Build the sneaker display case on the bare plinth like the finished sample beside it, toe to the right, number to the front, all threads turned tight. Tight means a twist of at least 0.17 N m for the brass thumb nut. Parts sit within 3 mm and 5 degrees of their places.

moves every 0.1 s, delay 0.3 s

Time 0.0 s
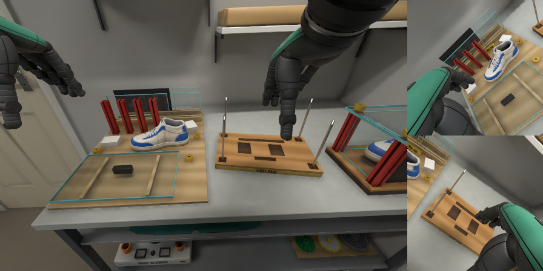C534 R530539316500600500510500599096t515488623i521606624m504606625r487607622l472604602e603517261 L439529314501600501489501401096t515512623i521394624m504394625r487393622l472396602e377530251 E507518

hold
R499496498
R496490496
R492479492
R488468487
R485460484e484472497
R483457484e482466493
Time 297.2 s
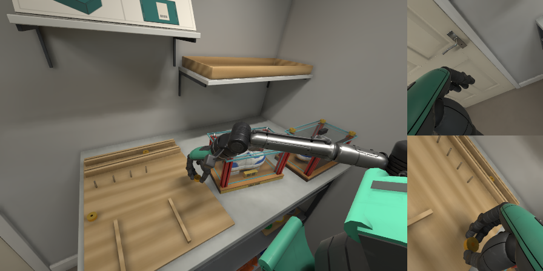C531 R504605353500600499418500557017t515531625i525561626m506563625r491540560l479540555e602549307 L384535253500600501567501425096t515512623i521394624m504394625r487393622l472396602e390543171 E458526

R519456533500480500500
R524464536500480500500t502512496m500495498r500501499l500501498
R524474541500480500500
R521487545500480499500
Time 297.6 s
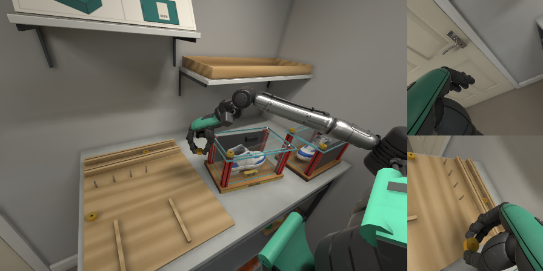C531 R505585364501600500405501532017t515530625i524560626m506563625r490541558l479541552e599546312 L384535253500600501566501425096t515512623i521394624m504394625r487393622l472396602e390543171 E458526

R517501547500481499500r500501499
R512510539500483499500
R507514525500488500500e478492516
R504512512501493500500e489495508
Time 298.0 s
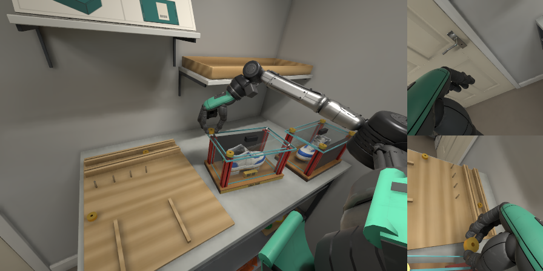C531 R514576381501600499400501505017t515530624i524561626m506563625r490542557l478542551e592542318 L384535253500600501567501425096t515512623i521394624m504394625r487393622l472396602e390543171 E458526

hold
hold
R500499500
hold
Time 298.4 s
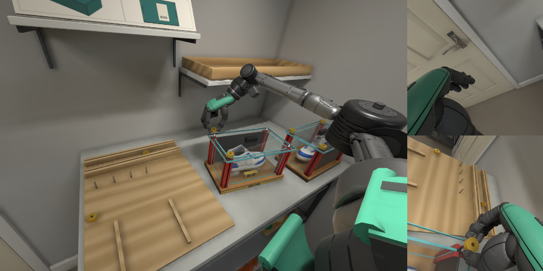C531 R517582390501600499401501489017t515530624i524561626m506563625r490542556l478542551e582539325 L384535254500600501566501425096t515512623i521394624m504394625r487393622l472396602e390543171 E458526

hold
R502501500500501500500
R503502499
R502504499499501500500
R500505499
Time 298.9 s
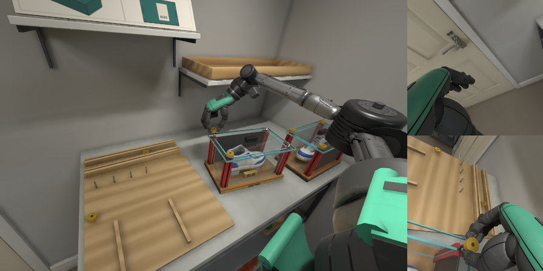C531 R517582390501600499401501490017t515530624i524561626m506563625r490542556l478542551e582539325 L384535253500600501567501425096t515512623i521394624m504394625r487393622l472396602e390543171 E458526

R500506500
R500500500
hold
hold
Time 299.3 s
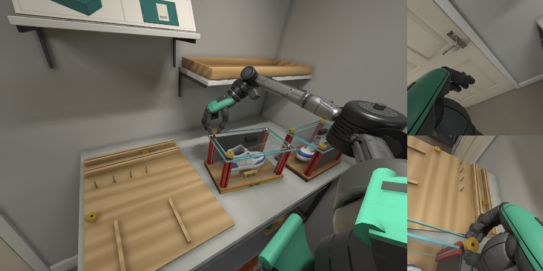C531 R517583390501600499400501491017t515530624i524560626m506563625r490542556l478542551e583540325 L384535253500600501567501425096t515512623i521394624m504394625r487393622l472396602e390543171 E458526

hold
hold
hold
R500499501501500500500
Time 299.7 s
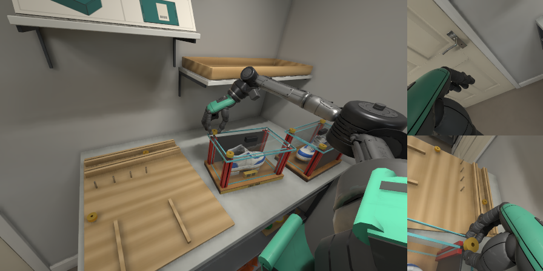C531 R517583390501600498400501491017t515530624i524560626m506562625r490542556l478542551e583540325 L384535253500600501567501425096t515512623i521394624m504394625r487393622l472396602e390543171 E458526

R501500501
R500500500
R499501499
hold
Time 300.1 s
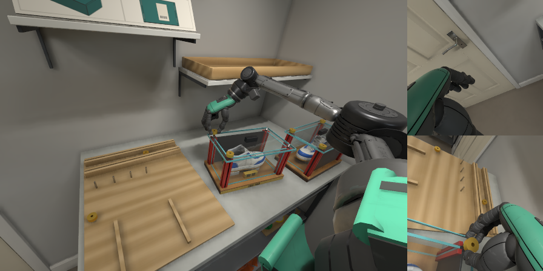C531 R517583390501600499400501491017t515530624i524560626m506562625r490542556l478542551e583540325 L384535253500600501567501425096t515512623i521394624m504394625r487393622l472396602e390543171 E458526

R500500499
R501500499
R502500500
R501501501
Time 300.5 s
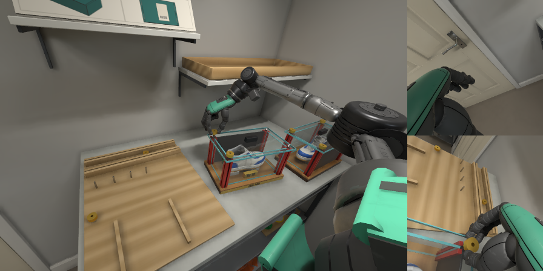C531 R517584390501600499400501491017t515530624i524560626m506562625r490542556l478542551e583540325 L384535253500600501567501425096t515512623i521394624m504394625r487393622l472396602e390543171 E458526

hold
R499500500
hold
hold
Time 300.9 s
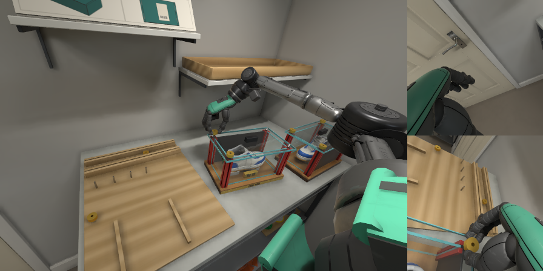C531 R518584390501600499400501491017t515530624i524560626m506562625r490542556l478542551e584540324 L384535253500600501567501425096t515512623i521394624m504394625r487393622l472396602e390543171 E458526

hold
R500501500
R500503499
R500503499
R500502500
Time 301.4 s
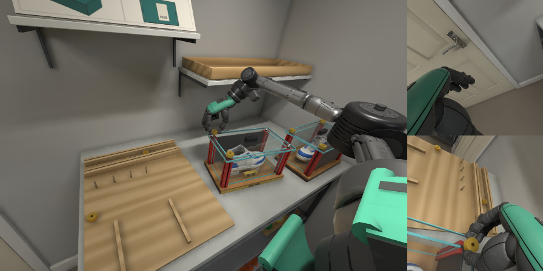C531 R517584390501600499400501491017t515530624i524560626m506562625r490542556l478542551e583540325 L384535253500600501567501425096t515512623i521394624m504394625r487393622l472396602e390543171 E458526

hold
hold
R500500500
hold
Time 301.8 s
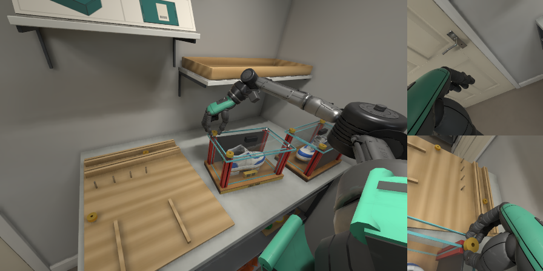C531 R517585390501600499400501491016t515530624i524560626m506562625r490542556l478542551e583540325 L384535253500600501567501425096t515512623i521394624m504394625r487393622l472396602e390543171 E458526

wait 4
R500500500500510500500t503518495i498490496m500494498r500501500l500500501
R500500499500522500500t503522493i498488495m500492497
R500500500500537500500
R500500500500547500500t504522493
R500500500500553500500i497489496l500500499
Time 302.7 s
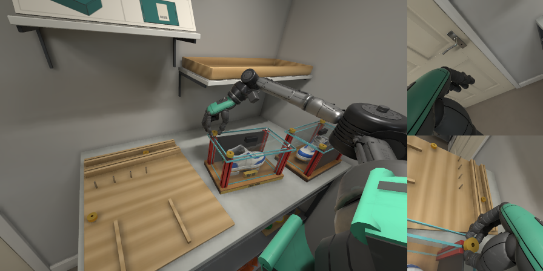C531 R518585390501600499400501499016t515530624i524560626m506562625r490543556l478542551e584540324 L384535253500600501567501425096t515512623i521394624m504394625r487393622l472396602e390543171 E458526

R499500500500554501500
R499500500500555501500
R500500500500555500500
R500500501500557500500
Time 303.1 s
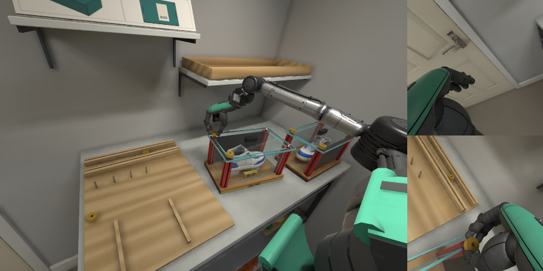C531 R518585390501600499419501559015t514531624i525560625m506562625r490543556l478542551e594544317 L384535253500600501567501425096t515512623i521394624m504394625r487393622l472396602e390543171 E458526

R500500501500558499500
R500500501500559499500e469488525
R500500501500560499500
R501500501500560499500e456484528
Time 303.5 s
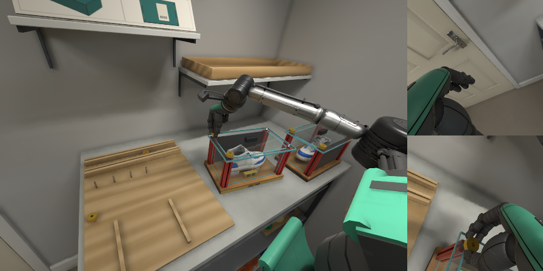C531 R518585390499600499482501598015t515531624i525560626m506562625r490543556l478542550e594544317 L384535253500600501567501425096t515512623i521394624m504394625r487393622l472396602e390543171 E458526

R501500501499560499500
R501500501499559499500
R501500500499559499500e449491519
R501500499499546499500
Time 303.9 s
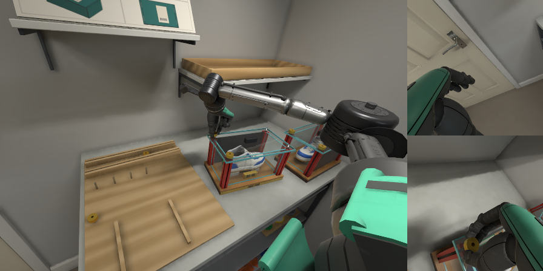C531 R517585390499600501559500581015t515531624i525560625m506562625r490543556l478542550e580540327 L384536254500600501567501425096t515512623i521394624m504394625r487393622l472396602e390543171 E458526

R501499500499524499500
Rt506522493
hold
hold
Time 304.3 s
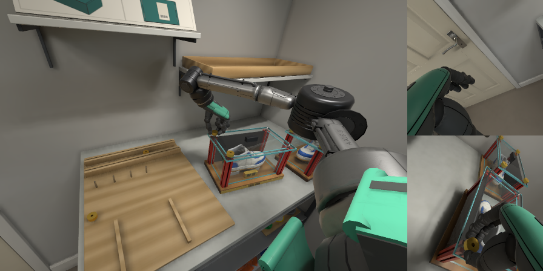C531 R518584390500600501597500525015t515531624i525560625m506562625r490543556l478542550e563535333 L384535253500600501567501425096t515512623i521394624m504394625r487393622l472396602e390543171 E458526

R501500499499498500500t503516495i498492497m500494497
R501500499499496500500t500505499i499498499m500498499
R501499499499490500500t499499500i500501500m500501500
R501498500500482500500t499499500i500501500m500502500
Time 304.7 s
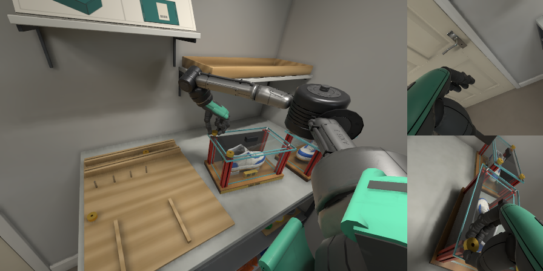C531 R518584390500600501597500523016t516530625i525560625m506562625r490543556l478542550e561535334 L384535253500600501566501425096t515512623i521394624m504394625r487393622l472396602e390543171 E458526

R501498500500467500500t499498500i500501500m500502500e526499492
R501499500500454500500t499498500i500502500m500503500
R501500499500447500500t499496499i500507500m500505500r500499502l500499501
R501500499500446500500m500504500r500498503l500499503
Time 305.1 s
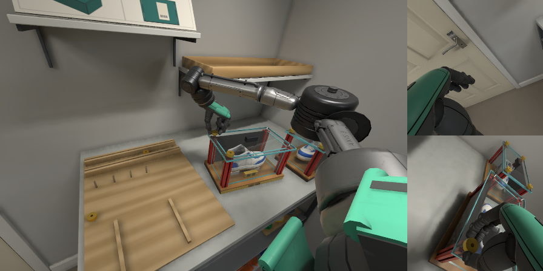C531 R518584390500600500592500540020t516528625i525561626m506563625r490543556l478542550e565536333 L384535253500600501566501425096t515512623i521394624m504394625r487393622l472396602e390543171 E458526

R500500500500445500500i499505500r500497505l501498506
R499499500500445500500t500501500r500498506l501500504
R499500500500445500500i499500500l501500502
R499499499500445501500r500500504l500500502
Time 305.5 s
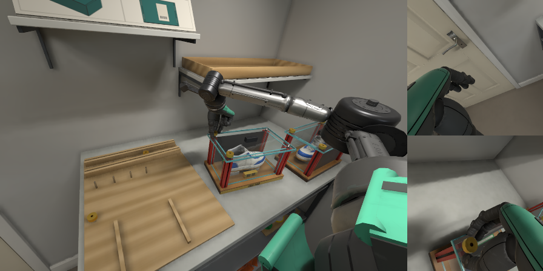C531 R518584390500600500543500590029t515524624i525568626m506568625r490542558l478541552e580539326 L384535253500600501566501425096t515512623i521394624m504394625r487393622l472396602e390543171 E458526

R500500499500445501500
R501500500500446501500r500500502
R501500501500446501500l500500502
R500499500499445501500
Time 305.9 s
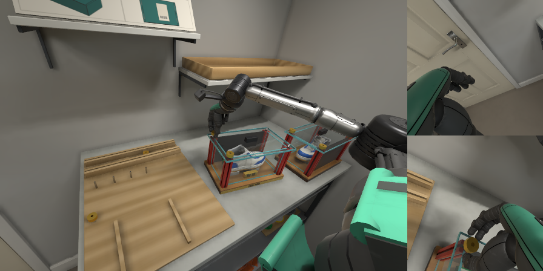C531 R518585390501600499469501595028t515525624i524568626m506568625r490540564l478540556e593543318 L384535253500600501567501425096t515512623i521394624m504394625r487393622l472396602e390543171 E458526

R499499500499445501500l501499502
R499499500499445501500e476490521
R500501500500445501500
R500500500500449501500e463487525
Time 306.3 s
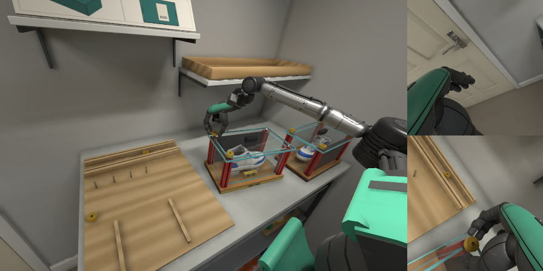C531 R518585389502600499413502548028t515526624i524568626m506568625r490540566l478540559e594544316 L384535253500600501567501425096t515512623i521394624m504394625r487393622l472396602e390543171 E458526

R500502499500466501500
hold
hold
R500499500500500500500
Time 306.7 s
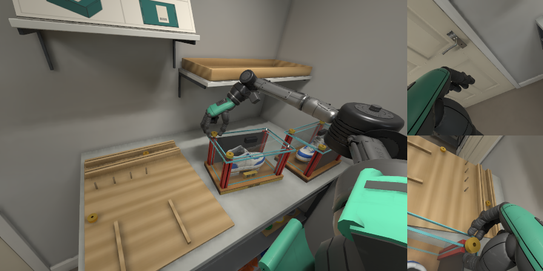C531 R518586390501600499402501479028t515526624i524568626m506568625r490540566l479539560e582541325 L384536254500600501567501425096t515512623i521394624m504394625r487393622l472396602e390543171 E458526

R500499500
hold
Rt500505500i500494500m500496500
R500500501501501499500
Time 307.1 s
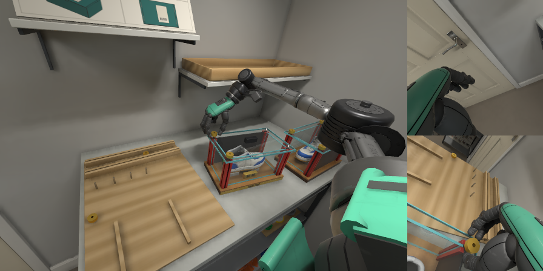C531 R517586390500600499404500474028t515526624i524568626m506568625r490540566l479539560e579540327 L384536254500600501567501425096t515512623i521394624m504394625r487393622l472396602e390543171 E458526

Ri500494500m500496500
R500499500500501500500t500499500i500494500m500496500
R499499500500504500500i500499500m500496501
R499500500500508500500t500504499i500497499m500499500
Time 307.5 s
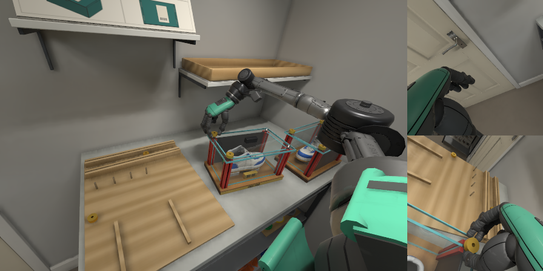C531 R517586390501600499403501474021t515529624i524563626m506565625r490540566l479539560e579540327 L384536254500600501567501425096t515512623i521394624m504394625r487393622l472396602e390543171 E458526

R500500500500519500500t501514496i499495498m500497498r500501498l500501498
R501500500500535500500t502523493i498491497m500494496r500500497
R501499500501548500500t503523493i498490497m499492496l501500497
R500499500501552500500i498489496r500500497l501500498
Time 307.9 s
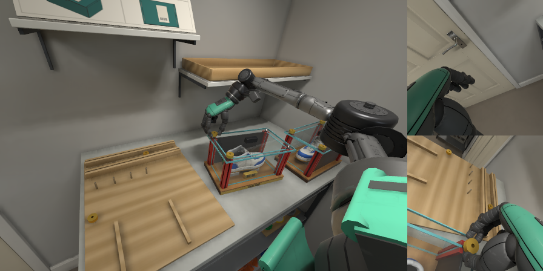C531 R517586390501600499402501482019t515528624i524561626m506563626r490540566l479539559e580540327 L384536254500600501567501425096t515512623i521394624m504394625r487393622l472396602e390543171 E458526

R499499501501553501500i498488496m499491497r500500497l501500498
R499499501500553501500l500500498
R499499501500553501500t503520493m500492497r500500497l500500498
R500499501500553500500
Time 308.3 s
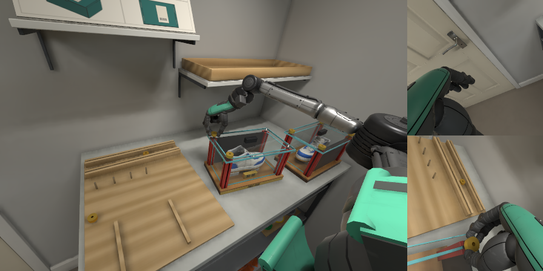C531 R517586390502600499410502544016t515531624i524561626m505562624r490540562l479539556e591543319 L384536254500600501567501425096t515512623i521394624m504394625r487393622l472396602e390543171 E458526

R500499501501553500500r500501497l500501498
R500499501501553499500
R500499502500553499500
R500499502500554499500r499501498l500501498e467486525 Le499500500
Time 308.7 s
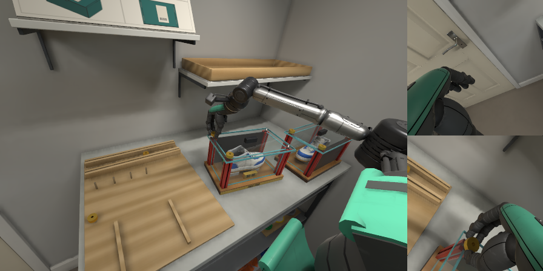C531 R517586390500600499462501592016t515531624i524561626m505561625r491540559l479540554e595544316 L384536254500600501567501425096t515512623i521394624m504394625r487393622l472396602e390543171 E458526

R501499501500547499500
R501498501500534499500
R501499501500523499500t505521493r500502499
R502499501500518499500
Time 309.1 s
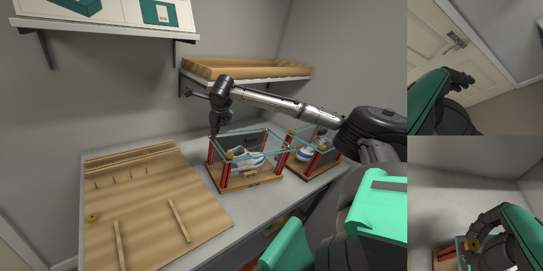C531 R517585390500600500532500595015t514531624i524560626m505562625r490541557l479541552e586541323 L384535254500600501566501425096t515512623i521394624m504394625r487393622l472396602e390542171 E458526

R502499501499518499500
R501499501499518499500
R501499501499526500500
R501499500499538500500e467492513
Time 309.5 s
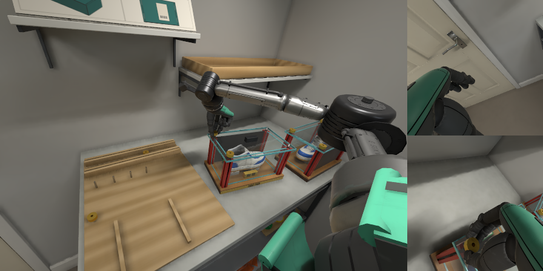C531 R518585390500600501560499580015t515530624i524560625m505561625r490543556l478541551e578538327 L384535253500600501566501425096t515512623i521394624m504394625r487393622l472396602e390542171 E458526

R501499500499538499500
R501499500499523499500
hold
hold
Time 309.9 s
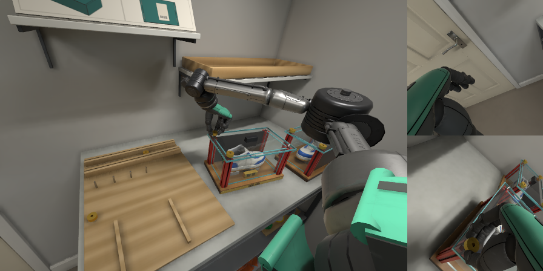C531 R518585390500600501587500550015t515531624i524560625m505561625r490543556l478541551e570536331 L384535253500600501567501425096t515512623i521394624m504394625r487393622l472396602e390542171 E458526

R502499500500498499500t503516495i498492497m500495498
R501498500500495499500t501506498i499497499m500498499
R501498499499490499500t499500500i500501500m500501500
R501497500499482500500t500499500i500501500m500502500
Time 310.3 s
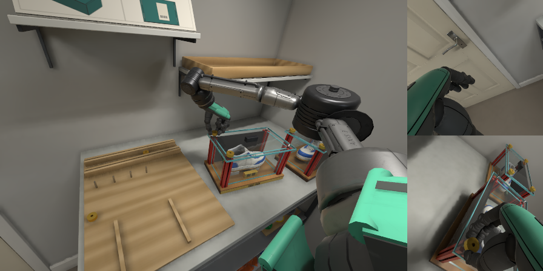C531 R518585390500600501592500539015t515531624i524560625m505561625r490543556l478541551e565535333 L384535253500600501566501425096t515512623i521394624m504394625r487393622l472396602e390542171 E458526

R501497500499466500500t499498500i500502500m500502500
R501498500499451500500t499498500i500502500m500502500
R501500499499443500500t500496500i500506500m500504500r500499501l500499501
R501500499500441500500i500506500r500499502l501498503
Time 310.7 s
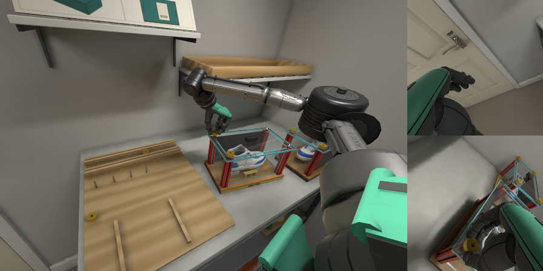C531 R518584390501600500583499556020t515528625i524562626m505563625r490543556l478541551e568535331 L384535253500600501566501425096t515512623i521394624m504394625r487393622l472396602e390542171 E458526

R500500499500441500500m501503500r500498506l500498505
R500500500500441500500t501500500r500499504
R499500500500442500500t500501500r500497504
R500501500499444501500r500498503l501500502
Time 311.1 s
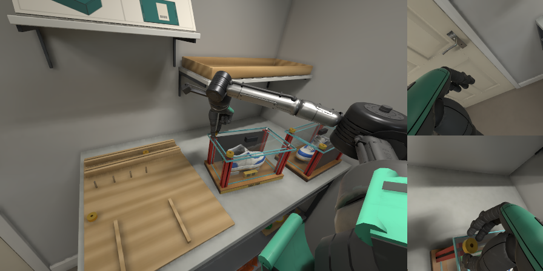C531 R518584390501600500521500598028t515524625i524567626m505567625r490542557l479540553e585540324 L384535253500600501566501425096t515512623i521394624m504394625r487393622l472396602e390542171 E458526

R500501499499445501500t500501500r500499503
R501500500499446501500i499500500r500500502l501500502
R500500500500445501500r500500502l500500502
R500500500499445501500r500500502
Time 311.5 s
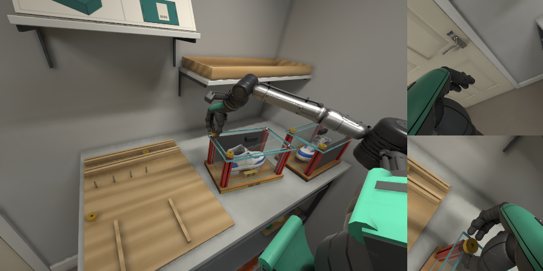C531 R517584390502600499445502584029t515525625i524569626m506568625r490539563l478539557e595544316 L384535253500600501566501425096t515512623i521394624m504394625r487393622l472396602e390542171 E458526

R500501500499444501500l500500502e471486523 Le499500500
R500501500499442500500r500501501
R500499500501455501500
R499501499500476501500
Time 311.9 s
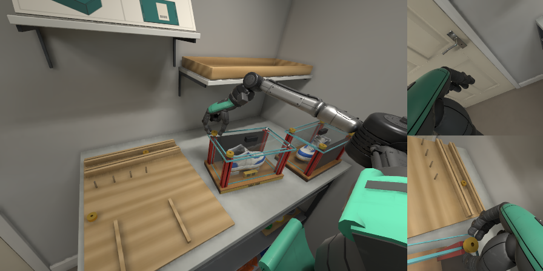C531 R518584390501600499403502524028t515525624i523569626m506568625r490539565l479539559e591543319 L384535253500600501567501425096t515512623i521394624m504394625r487393622l472396602e390542171 E458526

hold
hold
hold
hold
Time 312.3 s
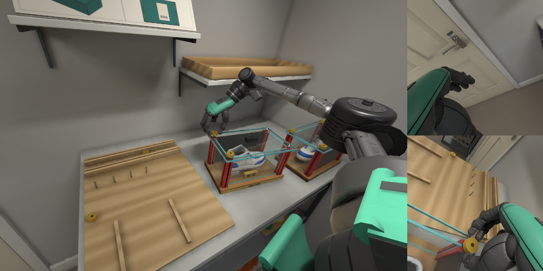C531 R518585390500600499404500474028t515525624i523569626m506568625r490540566l479539560e580539327 L384535253500600501567501425096t515512623i521394624m504394625r487393622l472396602e391542171 E458526

hold
R500501500
hold
hold
Rt500501500i500499500
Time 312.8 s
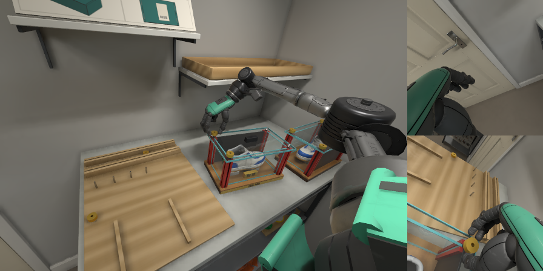C531 R518585390501600499404500474028t515525624i523569626m506568625r490540566l479539560e579539327 L384535253500600501567501425096t515512623i521394624m504394625r487393622l472396602e390542171 E458526

R500500499500501499500t500505500i500494500m500496500
hold
R501499499500501500500t500505500i500494500m500496500
R501499499500502500500t500500499i500494500m500496501
R500499499500506500500i500498499m500496500
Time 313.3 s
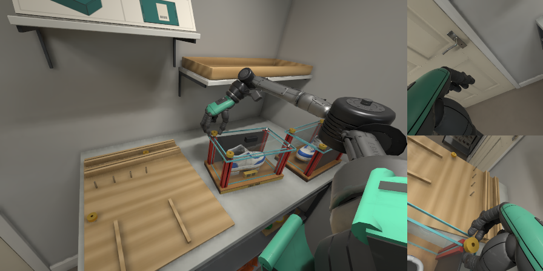C531 R518585390501600499403501474026t515526625i523567626m506567625r490540566l479539560e579539327 L384535253500600501566501425096t515512623i521394624m504394625r487393622l472396602e390542171 E458526

R500499500500512500500t501506499i500497499m500499499l500500499
R501500500500527500500t502516496i499495497m500497497r500501498l500500498
R501500500501542500500t503523493i499491497m500493496r500500497l501500497
R500499500501551500500t503523492i498490496m500491496
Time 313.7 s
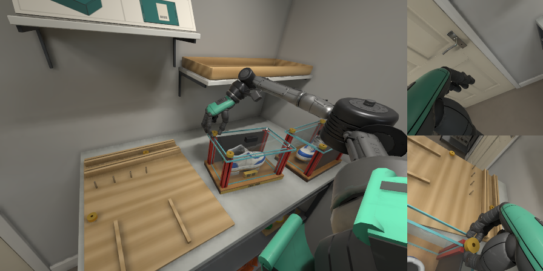C531 R518585389501600499402501478020t514527624i524562626m506563626r490540566l479539560e580539326 L384535253500600501566501425096t515512623i521394624m504394625r487393622l472396602e390542171 E458526

R500499500501553501500t503521493r500500497l501501497
R499499501501553501500t503520494i498489497m499490496r500500497
R499499501501552501500l500500498
R500499501500553500500r500500497l500500498
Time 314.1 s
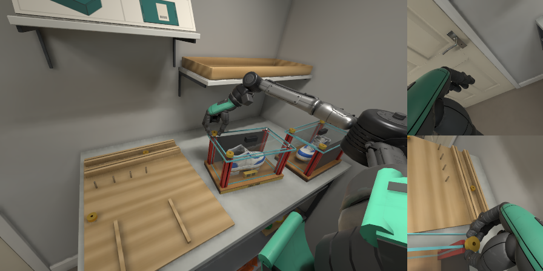C531 R518585390502600499404502527017t514531624i524562625m507564625r490540563l479539557e591542319 L384535253500600501566501425096t515512623i521394624m504394625r487393622l472396602e390542171 E458526

R501499501500553500500
R501499502501553500500t504520493r499500497l500501498
R501499502501553500500
R501499501501553500500e471486522 Le499500500
